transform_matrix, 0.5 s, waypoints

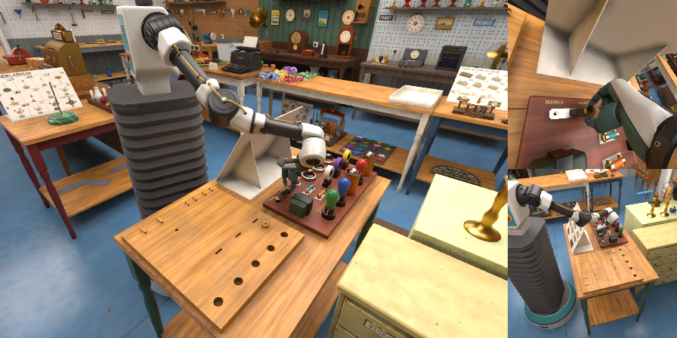R 310 -543 30, 0 0 -100, 15 99 0, 9, tips 12 30 124, 17 63 125, 7 45 70, -10 42 62, -22 41 56. Base. Camera -219 -1184 597, 43 74 -51, 87 -50 1
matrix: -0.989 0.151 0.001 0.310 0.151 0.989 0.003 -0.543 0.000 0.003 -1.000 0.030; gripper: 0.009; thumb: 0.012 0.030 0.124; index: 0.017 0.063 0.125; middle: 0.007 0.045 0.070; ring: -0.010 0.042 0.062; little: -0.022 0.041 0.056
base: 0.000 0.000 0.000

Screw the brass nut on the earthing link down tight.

matrix: -0.988 0.152 0.001 0.310 0.152 0.988 0.002 -0.544 -0.001 0.002 -1.000 0.030; gripper: 0.016; thumb: 0.015 0.025 0.124; index: 0.016 0.068 0.125; middle: 0.007 0.045 0.069; ring: -0.010 0.042 0.061; little: -0.021 0.041 0.055
